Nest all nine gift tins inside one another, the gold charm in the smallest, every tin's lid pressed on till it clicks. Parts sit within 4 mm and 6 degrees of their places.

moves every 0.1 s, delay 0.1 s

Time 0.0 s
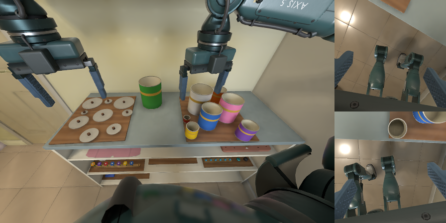C542 R527547324499600500596501529110e599506305 L446542309500600501596500529110e391500258 E483542

hold
E509498
E532492
E565483
E600474
E627467
E642463
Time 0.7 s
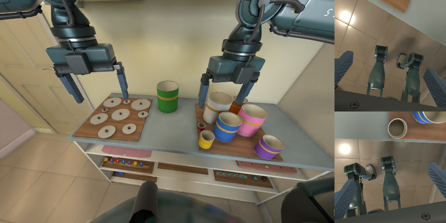C539 R546549316499600501600501509110e613507283 L464543318500600500600500508110e400501279 E495539

E642463
E627467
E599475
E562484
hold
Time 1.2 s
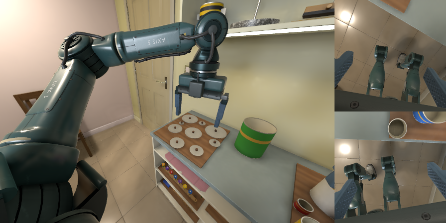C528 R592552266500600501582501443110e622511198 L529547320501600500582500443110e455505331 E535529

hold
hold
hold
hold
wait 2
B501500496
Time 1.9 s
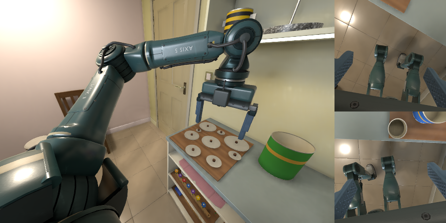C527 R595553256500600501576501435110e618512185 L539547317501600500576500435110e467506335 E541527

B502500488
B503500478
B504499469
B506499460
B507499451
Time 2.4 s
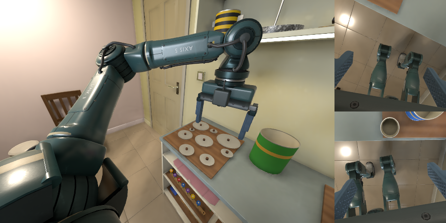C527 R595553256500600501576501435110e619512187 L539547317501600500576500435110e465506335 E541527

B508499443
B509499436
B510499431
B511499425
B512499421
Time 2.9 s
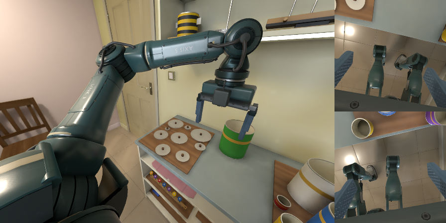C527 R595553256500600501576501435110e619512188 L539547317501600500576500435110e463506334 E541527

B512498417
B512498416
B512498415
B512498416
B512498416
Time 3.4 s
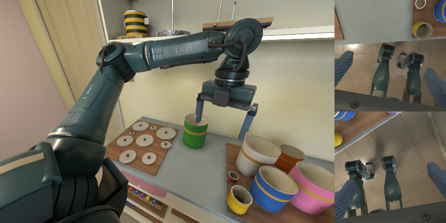C527 R595553256500600501576501435110e619512189 L539547317500600500576500435110e463506334 E541527

B511498419
B511499423
B510499428
B510499433
B509499441
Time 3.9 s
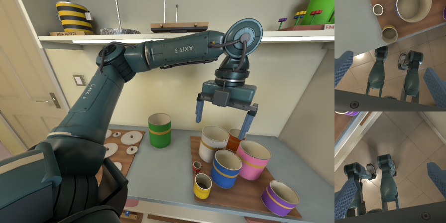C527 R595553256500600501576501435110e619512188 L539547317500600500576500435110e464506334 E541527

B508499448
B506499455
B505499464
B504500473
B502500483
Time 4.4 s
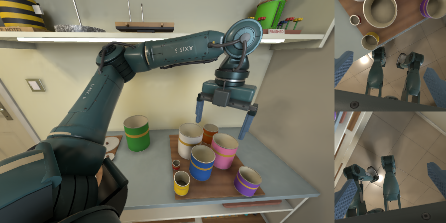C527 R595553256500600501576501435110e619512186 L539547317500600500576500435110e465506335 E541527

hold
hold
hold
hold
hold
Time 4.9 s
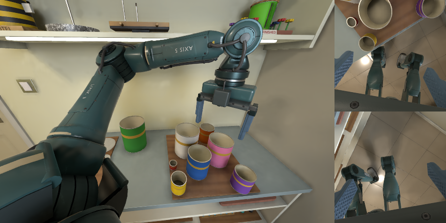C527 R595553256500600501576501435110e619512185 L539547317501600500576500435110e467506335 E541527

L502499504500497500460
L505497509500494500460
L510495515500489500460
L515494520500484500460
L518494524500482500460
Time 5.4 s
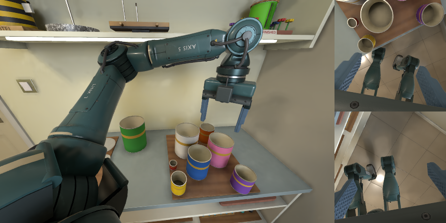C527 R595553256500600501576501435110e619512185 L542546321501600500583499444081e468505335 E541527

L519495525500481500460
L520497524501481500468
L521499523501481500500e519497494
L522501522500481500500e521498493
L522502522500481500500
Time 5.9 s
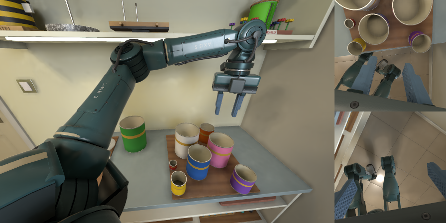C527 R595553256500600501576501435110e618512185 L552544334500600500597500475037e477505333 E541527

L523505521501481500500
L523507520501481500500
L524510518501481499500
L524512517500481499500
L523513515500481500500
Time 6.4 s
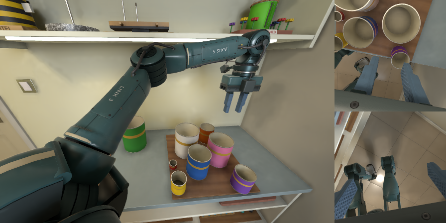C527 R595553256500600501576501435110e618512185 L564547344500600500600500510036e490507330 E541527

L520514513501483500500
L516512510501487500500
L510508507501491499500
L505504503
L501501501500499500500
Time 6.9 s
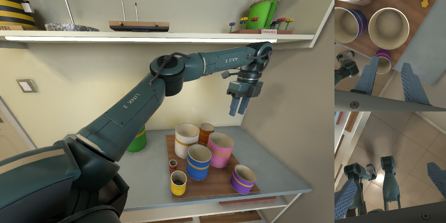C527 R595553256500600501576501435110e618512185 L573553349500600501594499533036e502512326 E541527

hold
hold
L497504503500499500500
L492510508500498500500
L484520515500495500500
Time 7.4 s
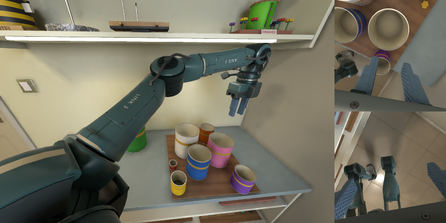C527 R595553256500600501576501435110e618512186 L572554350500600500594500535036e502512327 E541527

L479527520500492500500
L476531522500490500500
L477530522500490500500e476507514
L482524517500493500500
L488515511500496500500
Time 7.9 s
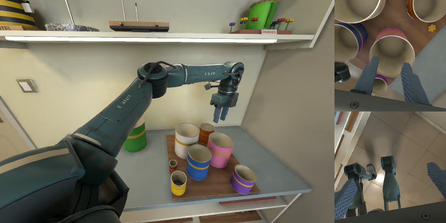C527 R595553256500600501576501435110e618512185 L562567360500600501588500547036e491516334 E541527

L494507505500498500500
hold
hold
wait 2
B500500499
B502499491
